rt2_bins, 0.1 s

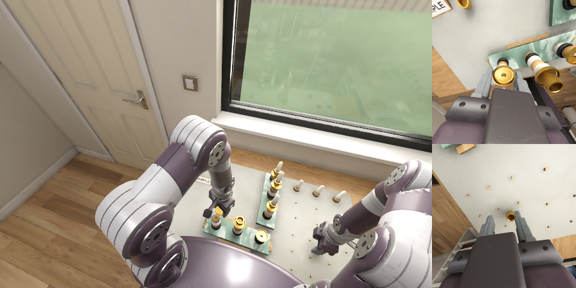R 316 -300 109, -1 1 -100, 99 -16 -1, 45. L 308 101 170, -1 0 -100, -46 -89 0, 47. Base. Camera 18 24 902, 64 22 -74, 32 -95 0

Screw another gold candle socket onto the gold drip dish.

0 130 121 123 128 128 138 132 128 128 128 128 128 128 154 128 128 128
